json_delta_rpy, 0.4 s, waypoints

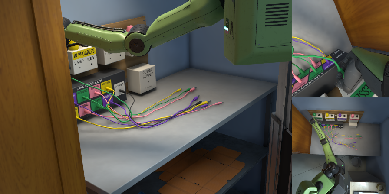R 651 -444 1042, -6 -75 -66, 49 56 -67, 3, tips 19 34 106, 18 58 108, 7 45 62, -10 43 55. Base. Camera 408 918 1455, -5 -93 -36, -100 7 -6

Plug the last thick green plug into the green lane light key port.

{"arm": {"position": {"x": 2.0, "y": -1.5, "z": -0.1}, "rotation": {"roll": -0.2, "pitch": 0.2, "yaw": -0.2}, "grip": 0.00, "thumb": {"thumb_x": 0.0, "thumb_y": 10.0, "thumb_z": -5.0}, "index": {"index_x": 2.0, "index_y": -11.0, "index_z": -6.0}, "middle": {"middle_x": 0.0, "middle_y": 0.0, "middle_z": -0.1}, "ring": {"ring_x": 0.0, "ring_y": -1.4, "ring_z": 1.2}}}
